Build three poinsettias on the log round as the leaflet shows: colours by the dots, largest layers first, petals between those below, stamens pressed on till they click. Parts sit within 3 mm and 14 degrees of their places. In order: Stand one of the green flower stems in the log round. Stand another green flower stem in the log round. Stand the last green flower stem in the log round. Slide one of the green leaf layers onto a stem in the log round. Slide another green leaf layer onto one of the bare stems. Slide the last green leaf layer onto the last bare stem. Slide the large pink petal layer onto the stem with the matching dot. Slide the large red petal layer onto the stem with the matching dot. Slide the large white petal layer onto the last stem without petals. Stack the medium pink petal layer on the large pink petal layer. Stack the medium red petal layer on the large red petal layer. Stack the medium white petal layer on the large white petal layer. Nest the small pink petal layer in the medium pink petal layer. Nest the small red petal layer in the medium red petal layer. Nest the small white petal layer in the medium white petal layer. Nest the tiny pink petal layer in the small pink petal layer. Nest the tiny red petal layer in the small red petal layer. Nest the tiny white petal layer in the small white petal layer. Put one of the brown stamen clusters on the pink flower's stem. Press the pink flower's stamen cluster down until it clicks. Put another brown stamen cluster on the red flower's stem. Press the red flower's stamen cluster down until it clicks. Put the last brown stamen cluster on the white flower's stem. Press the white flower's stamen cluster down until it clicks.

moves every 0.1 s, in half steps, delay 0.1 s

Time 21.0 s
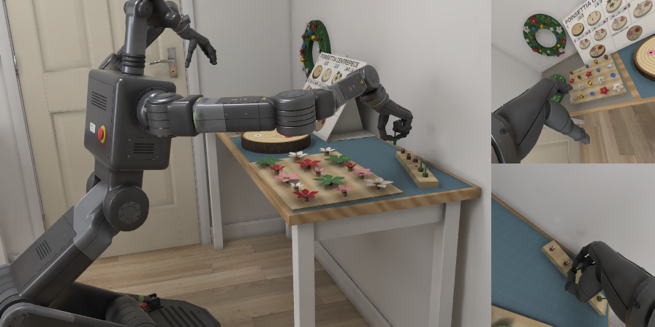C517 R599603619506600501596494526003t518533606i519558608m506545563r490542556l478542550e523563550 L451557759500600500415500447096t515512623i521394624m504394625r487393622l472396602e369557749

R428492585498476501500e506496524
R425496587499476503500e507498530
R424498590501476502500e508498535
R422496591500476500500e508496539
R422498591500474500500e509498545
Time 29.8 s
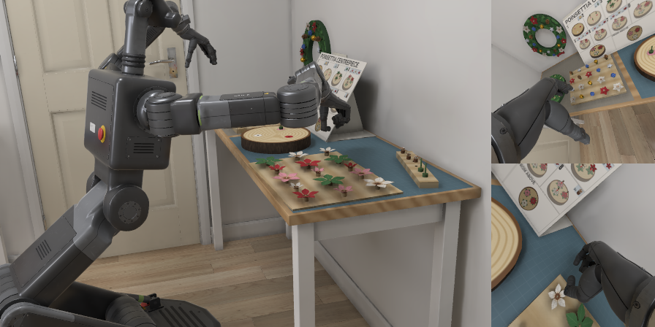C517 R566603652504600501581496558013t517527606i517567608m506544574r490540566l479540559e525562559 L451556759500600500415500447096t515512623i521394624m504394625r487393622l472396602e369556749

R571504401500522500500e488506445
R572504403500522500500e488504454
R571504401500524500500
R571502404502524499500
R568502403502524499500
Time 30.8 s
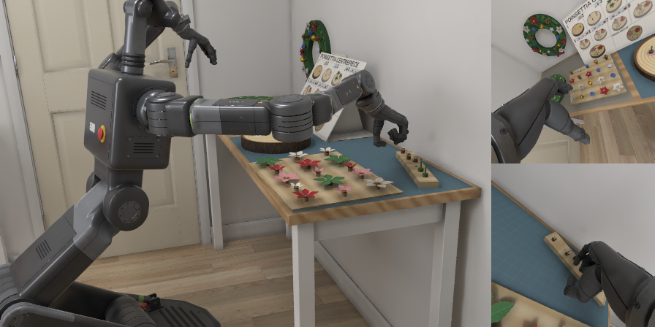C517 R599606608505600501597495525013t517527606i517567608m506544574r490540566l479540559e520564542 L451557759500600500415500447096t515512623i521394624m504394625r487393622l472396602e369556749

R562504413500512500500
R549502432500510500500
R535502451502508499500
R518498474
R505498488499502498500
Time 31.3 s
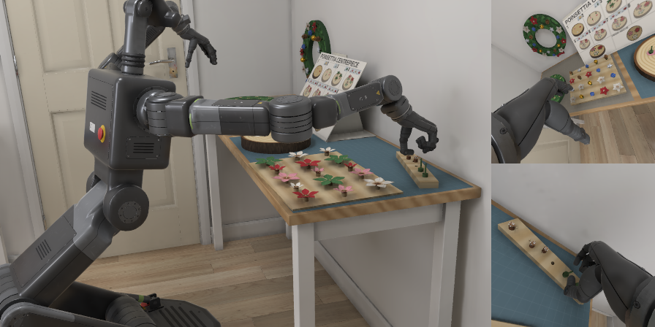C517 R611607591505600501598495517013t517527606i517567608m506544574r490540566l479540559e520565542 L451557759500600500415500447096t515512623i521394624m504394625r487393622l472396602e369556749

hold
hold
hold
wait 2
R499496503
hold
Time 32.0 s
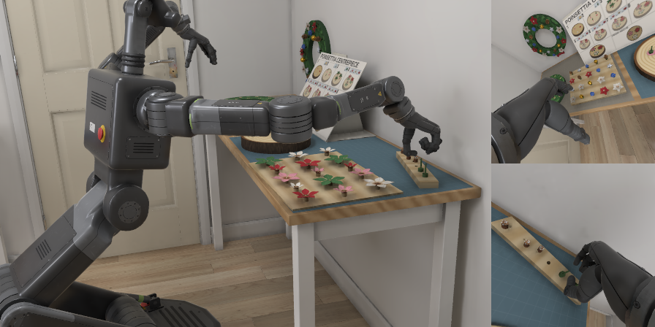C517 R612607590505600501599495516013t517527606i517567608m506544574r490540566l479540559e520565542 L451556759500600500415500447096t515512623i521394624m504394625r487393622l472396602e369556749

hold
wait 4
R500506500
R500516500
R502528499
R503536501
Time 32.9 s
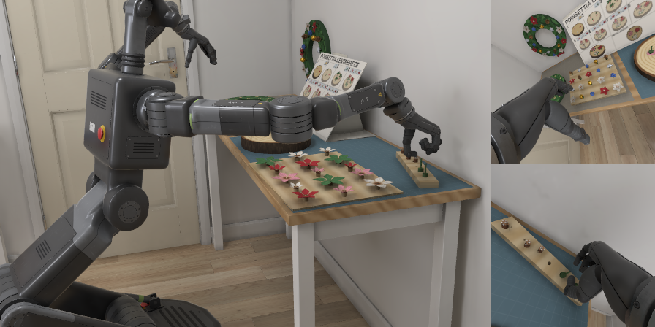C517 R612609591505600501599495516013t517527606i517567608m506544574r490540566l479540559e520566542 L451557759500600500415500447096t515512623i521394624m504394625r487393622l472396602e369556749

R501538502
R498536501
R497528499
R499522498
R499512498
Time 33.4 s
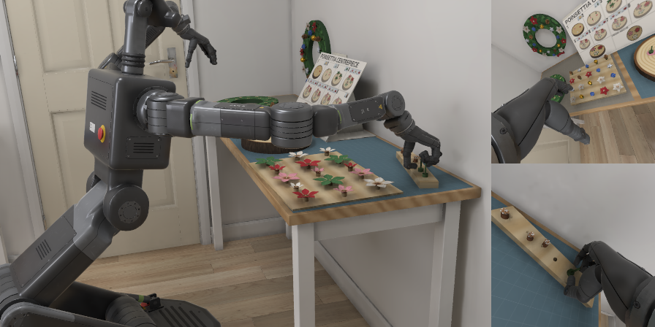C517 R613617591505600501599495516013t517527606i517567608m506544574r490540566l479540559e520569543 L451557759500600500415500447096t515512623i521394624m504394625r487393622l472396602e369556749

hold
R497498499
Rt501503500i501497499
Rt501505500i501494499
Ri501495500
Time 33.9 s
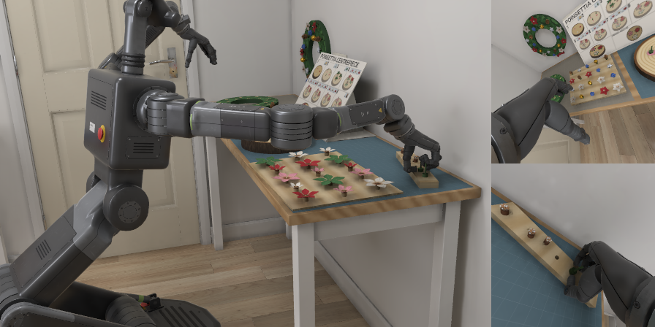C517 R613619591505600501599495516010t517529606i518564608m506544574r490540566l479540559e520570543 L451556759500600500415500447096t515512623i521394624m504394625r487393622l472396602e369556749

Ri500495500
Ri500495500
Rt500501500i501495500
Rt500498500i500499500
Rt500501499i500498499m500500499r500500499
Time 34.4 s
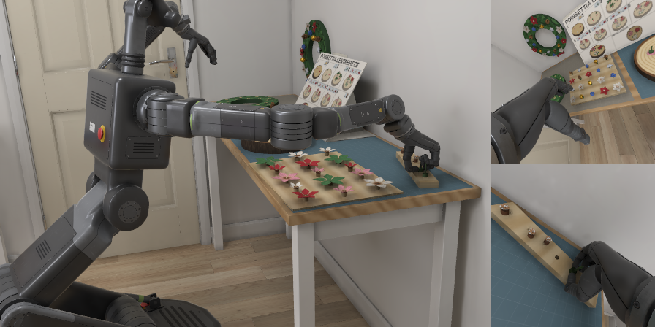C517 R613619591505600501599495516005t518531606i518559608m507544574r490540566l479540559e520570543 L451557759500600500415500447096t515512623i521394624m504394625r487393622l472396602e369556749

Rt500503498i500497497m500500497r500500497l500500497
hold
Rt500504498i501495498m500500497r500500497
R499490498t500503499m500500497r500500497l501501498
R499484498m500500497l501501498
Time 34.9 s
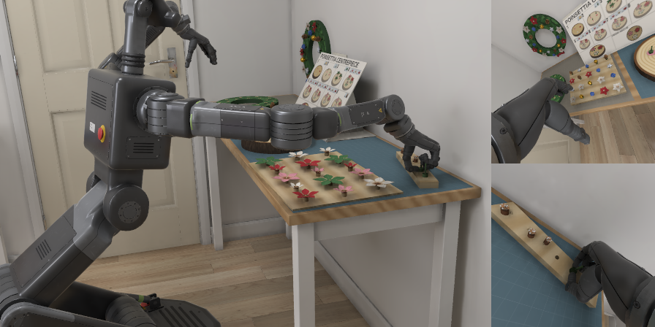C517 R613619591505600501598495516003t518533606i518559607m507544571r490540562l479540556e520570543 L451557759500600500415500447096t515512623i521394624m504394625r487393622l472396602e369556749

R500476500m500500497r500500497l500501498
R498472501e501484502
R498464501m500500497r500501497l500500498
R497458499
R497462499m500500497l500501498
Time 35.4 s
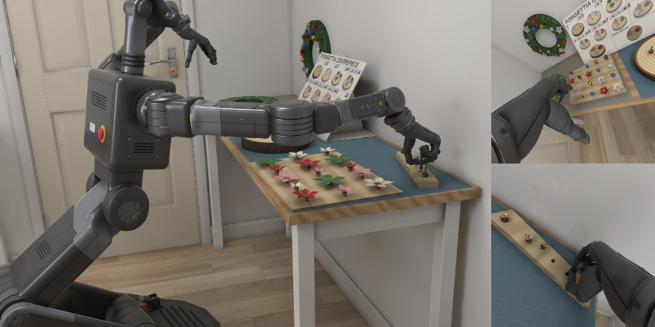C517 R613613591505600501598495516003t518533606i518559608m507544567r491540558l479541553e520567543 L451557759500600500415500447096t515512623i521394624m504394625r487393622l472396602e369556749

R497470499m500500497r499501499
hold
R499492498
Rm500501499r500501499l500500499
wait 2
R490494508
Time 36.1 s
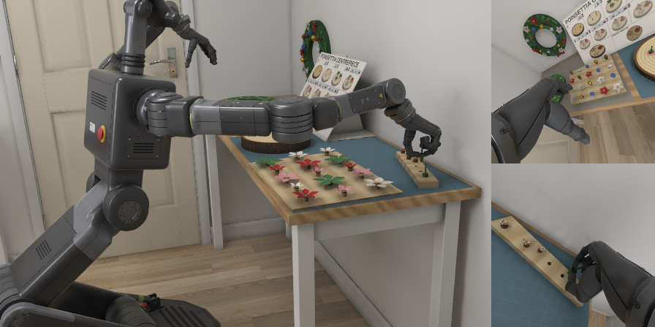C517 R613609591505600501599495516003t518533606i518559608m507545563r490542556l478542551e520565543 L451557759500600500415500447096t515512623i521394624m504394625r487393622l472396602e369556749

R481490520500498500500
R464482538500494500500
R449476553500490500500
R435472568500488500500
R428474576500486500500e499486498
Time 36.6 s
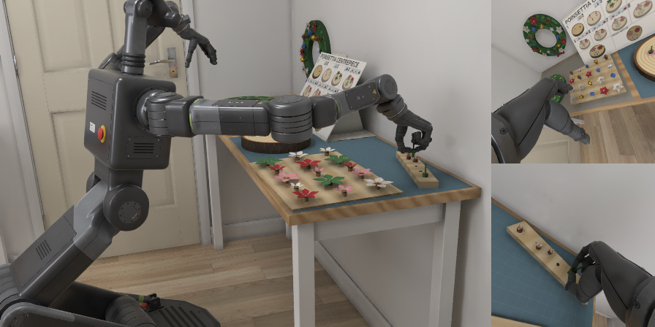C517 R607606597505600501598495520003t518533606i518559608m507545563r490542556l478542551e520565541 L451556759500600500415500447096t515512623i521394624m504394625r487393622l472396602e369556749

R424478581500484500500
R425486580500480500500
R424492583501478502500
R423496584501478502500
R419498586498478501500e509494525
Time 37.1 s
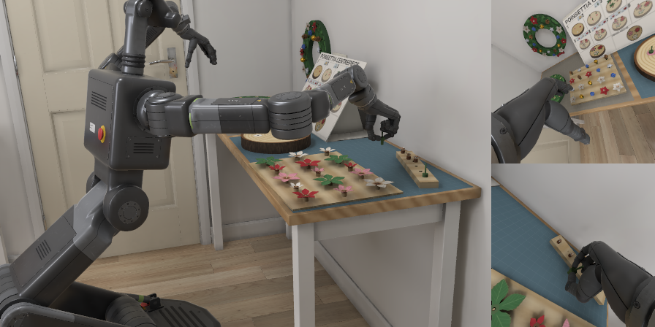C517 R590602616506600501594494534003t518533606i518559608m507545563r490542556l478542551e520563542 L451557759500600500415500447096t515512623i521394624m504394625r487393622l472396602e369557749

R419500586498478501500e511492533
R420498587500478500500e513494536
R420498587500478500500e513498541
R421498585500478500500e514496547
R419494586500476500500
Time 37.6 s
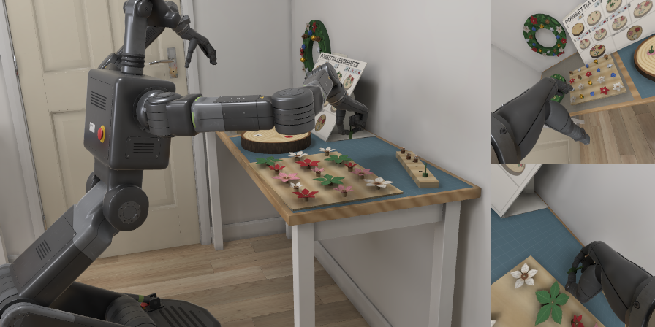C517 R569602640505600501586495552003t518533606i518559608m507545563r490542556l478542551e523562551 L451557759500600500415499447096t515512623i521394624m504394625r487393622l472396602e369556749

R419498586501478502500
R419498586501478502500
R427498579500476500500
R429500574500476500500e507494558
R430504575500480500500e505494563
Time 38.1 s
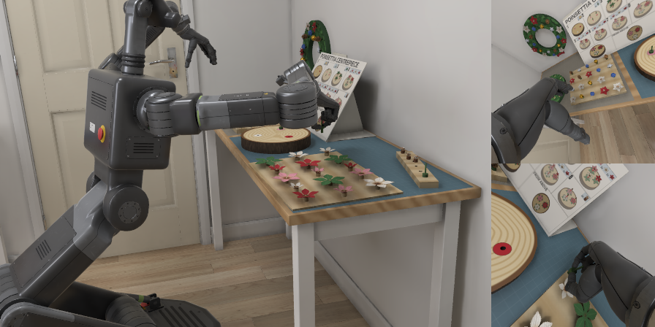C517 R551602660505600502574495567003t518533606i518559608m507545563r490542556l478542551e526561565 L451557759500600500415500447096t515512623i521394624m504394625r487393622l472396602e369556749

R426508577500486500500e504496573
R430514575500488500500e502504574
R438516566500490500500e499506569
R455512547
R470508528502496499500
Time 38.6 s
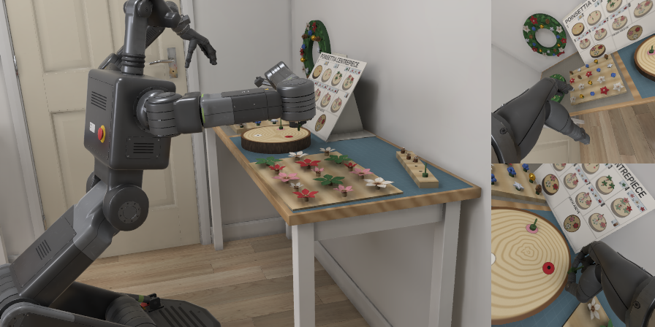C517 R536605677505600502566495575003t518533606i518559608m507545563r490542556l478542551e526561578 L451557760500600500415499447096t515512623i521394624m504394625r487393622l472396602e369557749

R485502510
hold
R499498498501500502500
hold
hold
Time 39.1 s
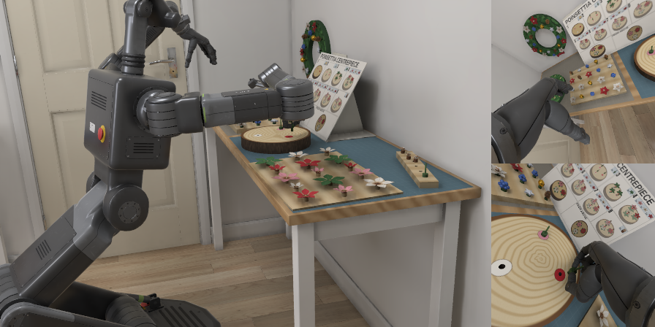C517 R532606681505600503565495576003t518533606i518559608m507545563r490542556l478542551e526562582 L451557759500600500415500447096t515512623i521394624m504394625r487393622l472396602e369557749

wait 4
R501498497
R502498495
hold
Rt501503499r500501500
hold
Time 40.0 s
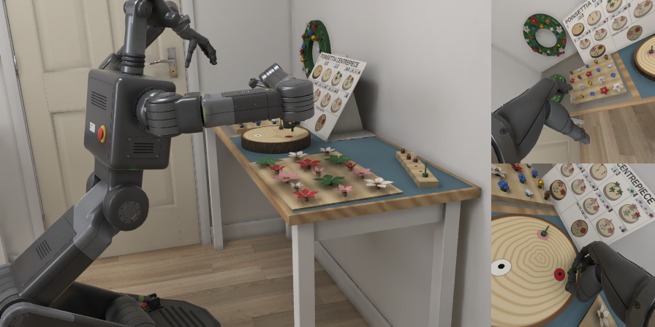C517 R532606681504600503565495576003t518533606i518559608m507545563r490542556l478542551e526562582 L451557759500600500415500447096t515512623i521394624m504394625r487393622l472396602e369557749

hold
hold
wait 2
R493504499497500499500
R486508503
R484514504
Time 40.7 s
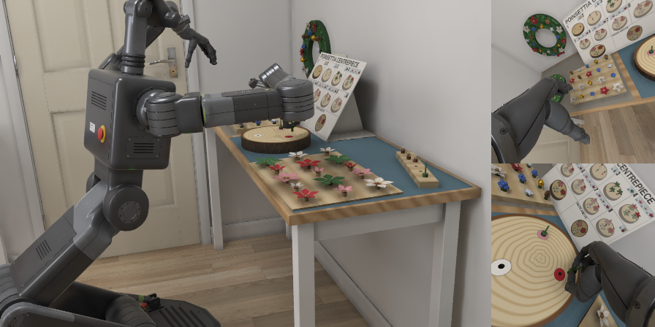C517 R532606681504600502565495576003t518533606i518558608m507545563r490543556l478542551e526562582 L451557759500600500415500447096t515512623i521394624m504394625r487393622l472396602e369557749

R488516502
R493516499
R496512497
R499508498
R499508498
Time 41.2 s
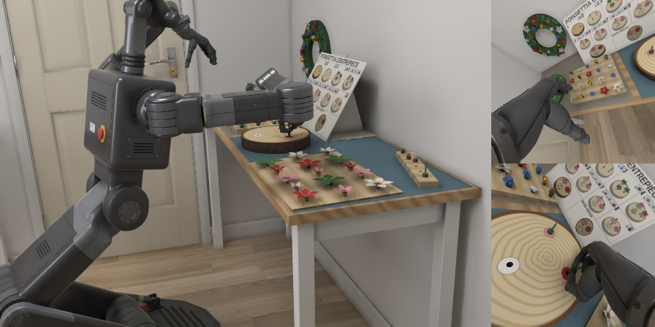C517 R529610682505600501565496576003t518533606i518558608m507545563r490543556l478542551e526564584 L451557759500600500415500447096t515512623i521394624m504394625r487393622l472396602e369557749

hold
hold
hold
R501504497
R501508497
R500512496
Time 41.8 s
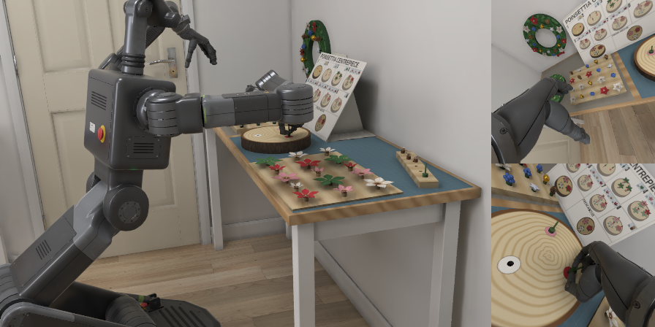C517 R529612682505600501565496576003t518533606i518558608m507545563r490543556l478542551e526565584 L451557759500600500415500447096t515512623i521394624m504394625r487393622l472396602e369557749

R498508496i500496498
Rt500501500i500499500
R499500498t500499500i500501500
Rt500498500i500501500
Rt500498500i500502500
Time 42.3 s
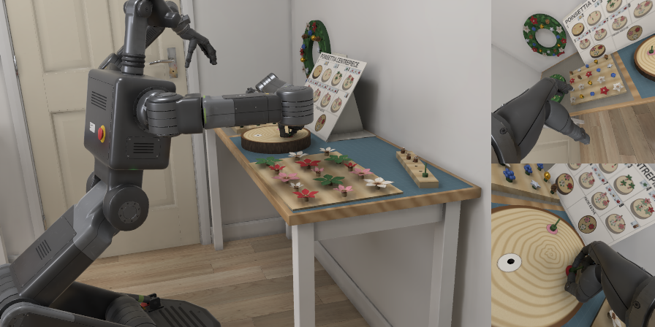C517 R529614682505600501565496576004t518533607i518559608m507545563r490543556l478542551e526566583 L451557759500600500415500447096t515512623i521394624m504394625r487393622l472396602e369557749

Rt500497500i500502500
Rt500495501i500506500m500500502r500499501l500499501
Rt499496500i499505499m500499506r500498504
Rm500498507l501498505
Rt499498500m500499507r500499507l501499504
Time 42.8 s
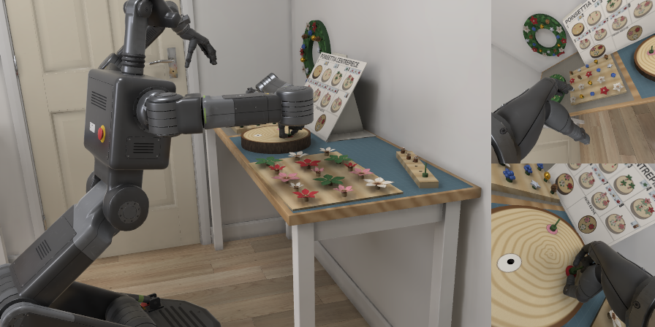C517 R529614682505600501565496576012t518527607i518565608m507544566r490541558l478541552e526566584 L451557759500600500415500447096t515512623i521394624m504394625r487393622l472396602e369557749

Rt499499500m500500506
Rr500500504l501499503
Rr500500502
Rr500500502l500499503
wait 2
R501486497
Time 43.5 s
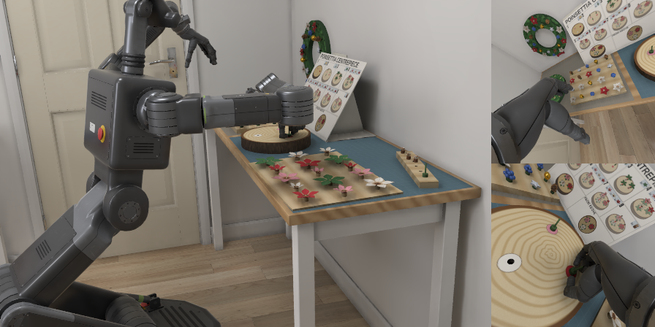C517 R529614682505600501565496576014t517526607i517566607m507543574r490541566l479538559e526566584 L451557759500600500415500447096t515512623i521394624m504394625r487393622l472396602e369557749

R500470496
R504442491t500501500e500466496
R513426482t500502500e500458484
R533440457500506500500e501468461
R553472430500512500500t501500500i500501500e502490437
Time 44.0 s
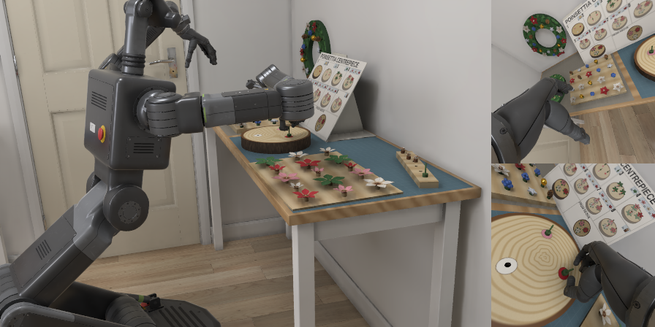C517 R530605680505600502565496576013t517527607i517566607m507543574r490541566l479538559e526561582 L451557759500600500415500447096t515512623i521394624m504394625r487393622l472396602e369557749

R569496410501516502500t500499500e501504419
R575504404501516502500e498510414
R579504402500518500500e495510416
R578502400500520500500e490508419
R576502401500520500500e486506421
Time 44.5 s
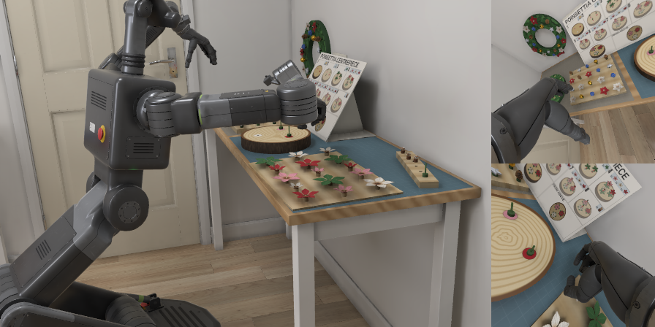C517 R548603659504600501575496566013t517527607i517567607m507544574r490541566l479538559e525561560 L451557759500600500415500447096t515512623i521394624m504394625r487393622l472396602e369557749

R576502401502520499500e484506429
R576506401500520500500e483506436
R579504402500522500500
R579502402500522500500
R577502403502522499500
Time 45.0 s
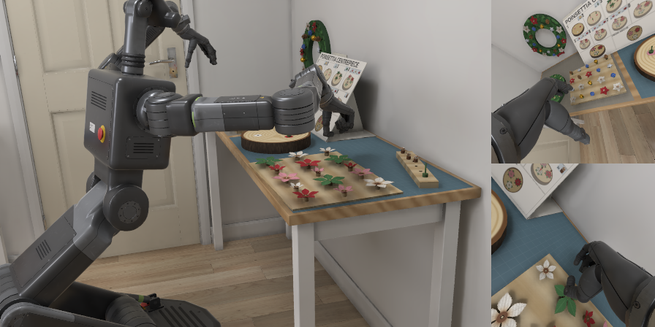C517 R565604637504600501584496554013t517527607i517567607m507544574r490541566l479538559e522562547 L451557759500600500415500447096t515512623i521394624m504394625r487393622l472396602e369557749

R576502401502522499500
R574504402502522499500
R576504401500522500500e485500469
R575502404500520500500e486496474
R572502408500522500500
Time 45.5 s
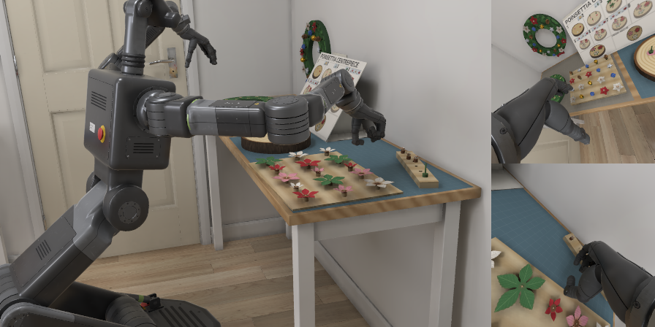C517 R583605614504600501592495538013t517527607i517567607m507544574r490541566l479538559e517564536 L451557759500600500415500447096t515512623i521394624m504394625r487393622l472396602e369557749

R570502411501522497500
R572504410501520497500
R572504408501514497500
R568504412500512500500
R561504421500512500500
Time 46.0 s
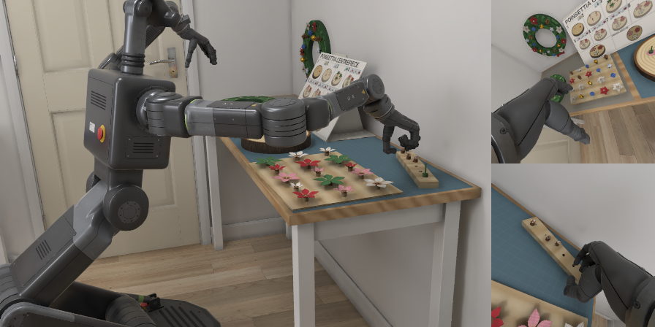C517 R601606592505600501597495523013t517527607i517567607m507544574r490541566l479538559e516565533 L451557759500600500415500447096t515512623i521394624m504394625r487393622l472396602e369556749

R546500443
R529500461499506498500
R512498480e501494502
R502498492
hold
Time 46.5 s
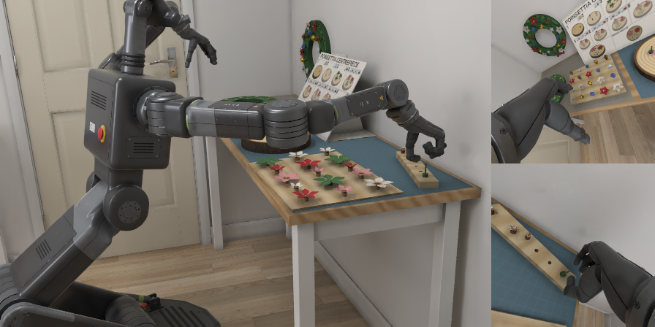C517 R611607579505600501599495516013t517527607i517567607m507544574r490541566l479538559e516565535 L451557759500600500415500447096t515512623i521394624m504394625r487393622l472396602e369557749

hold
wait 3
R496498502
hold
hold
hold
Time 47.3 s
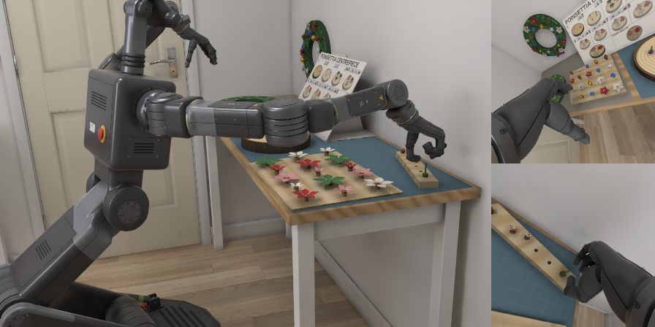C517 R611607579505600501599495516013t517527607i517567607m507544574r490541566l479538559e516565535 L451556759500600500415500447096t515512623i521394624m504394625r487393622l472396602e369557749

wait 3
R502504499
R503514501
R505526502
R505536502
R503538501
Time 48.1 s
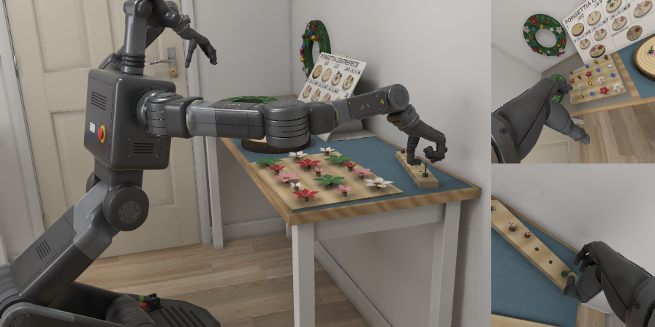C517 R612612579505600501599495516013t517527607i517567607m507544574r490541566l479538559e517566536 L451556759500600500415500447096t515512623i521394624m504394625r487393622l472396602e369557749

R500536500
R499528498
R499522498
hold
R498502501
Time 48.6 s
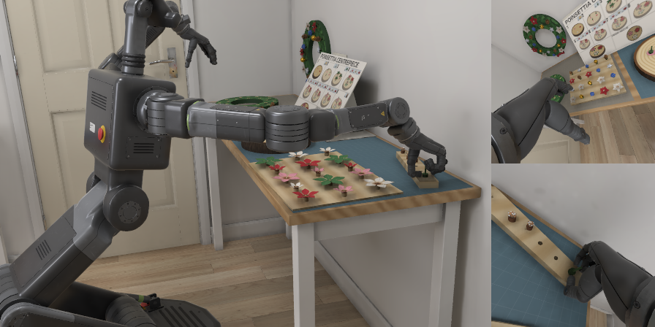C517 R612619579505600501599495516014t517527606i517567607m507544574r490541566l479538559e517569536 L451556759500600500415500447096t515512623i521394624m504394625r487393622l472396602e369557749

hold
Rt500505500i500495500
hold
hold
Ri501495500
Ri501495500
